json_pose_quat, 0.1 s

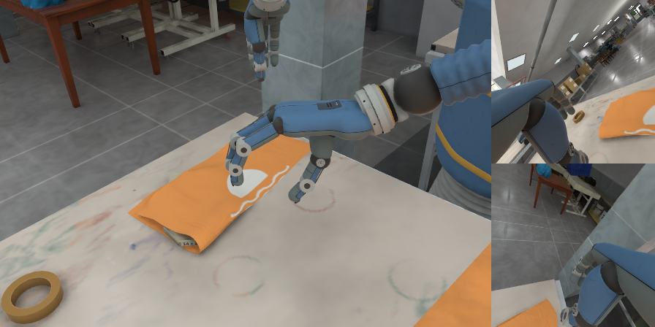R 750 -171 206, 3 8 -100, -16 -98 -8, 70, tips 26 27 198, 37 123 200, 7 123 199, -22 124 194. L 854 332 196, 51 2 -86, -83 26 -49, 100, tips 26 -12 198, 37 -138 199, 7 -138 199, -22 -138 194. Camera 1019 1027 737, -14 -81 -58, -98 21 -6
{"right": {"position": [0.750, -0.171, 0.206], "rotation": [0.039, -0.996, 0.083, -0.012], "gripper": 0.070, "thumb": [0.026, 0.027, 0.198], "index": [0.037, 0.123, 0.200], "middle": [0.007, 0.123, 0.199], "ring": [-0.022, 0.124, 0.194]}, "left": {"position": [0.854, 0.332, 0.196], "rotation": [0.216, -0.590, 0.763, -0.152], "gripper": 0.100, "thumb": [0.026, -0.012, 0.198], "index": [0.037, -0.138, 0.199], "middle": [0.007, -0.138, 0.199], "ring": [-0.022, -0.138, 0.194]}}

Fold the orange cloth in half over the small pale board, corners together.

{"done": true}
